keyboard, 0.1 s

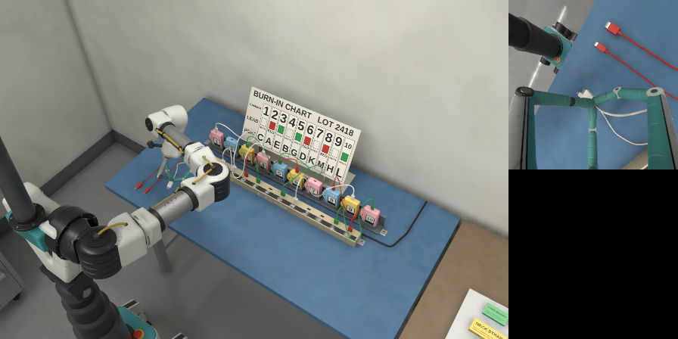R -373 1475 1218, -16 95 -26, 50 30 81, 0, tips 0 -3 164, 7 3 167, -7 3 167. Base. Camera 2300, -3 75 66, 100 4 0

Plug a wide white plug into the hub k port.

> d22 r5 s6 i2 l1
